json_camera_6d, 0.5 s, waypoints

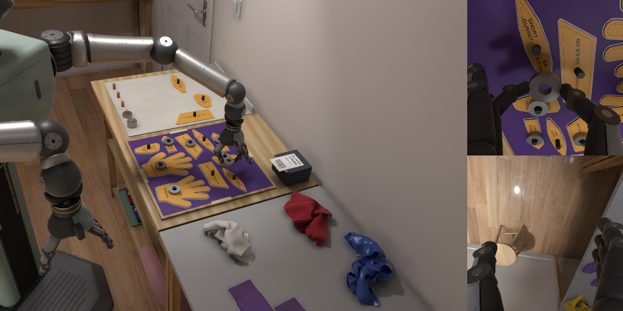R -363 222 1032, -10 77 63, 75 -36 55, 126, tips 0 -75 145, 23 74 147, 0 74 147, -23 74 147. L -18 15 1739, -10 77 63, -97 8 -25, 36, tips 0 27 145, 23 -84 143, 0 -26 147, -23 -78 145. Base. Camera 1197, 10 -77 -63
{"right": {"position": [-0.363, 0.222, 1.032], "rotation": [-0.653, -0.530, 0.541, 0.751, -0.359, 0.554], "gripper": 0.126, "thumb": [0.000, -0.075, 0.145], "index": [0.023, 0.074, 0.147], "middle": [0.000, 0.074, 0.147], "ring": [-0.023, 0.074, 0.147]}, "left": {"position": [-0.018, 0.015, 1.739], "rotation": [0.238, 0.634, -0.736, -0.966, 0.075, -0.248], "gripper": 0.036, "thumb": [0.000, 0.027, 0.145], "index": [0.023, -0.084, 0.143], "middle": [0.000, -0.026, 0.147], "ring": [-0.023, -0.078, 0.145]}, "base": [0.000, 0.000, 0.000]}

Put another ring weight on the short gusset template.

{"right": {"position": [-0.363, 0.222, 1.032], "rotation": [-0.653, -0.529, 0.542, 0.751, -0.359, 0.554], "gripper": 0.126, "thumb": [0.000, -0.075, 0.145], "index": [0.023, 0.074, 0.147], "middle": [0.000, 0.074, 0.147], "ring": [-0.023, 0.074, 0.147]}, "left": {"position": [0.004, 0.028, 1.727], "rotation": [0.239, 0.634, -0.736, -0.966, 0.081, -0.244], "gripper": 0.021, "thumb": [0.000, 0.015, 0.142], "index": [0.023, -0.088, 0.140], "middle": [0.000, -0.006, 0.140], "ring": [-0.023, -0.078, 0.145]}, "base": [0.000, 0.000, 0.000]}
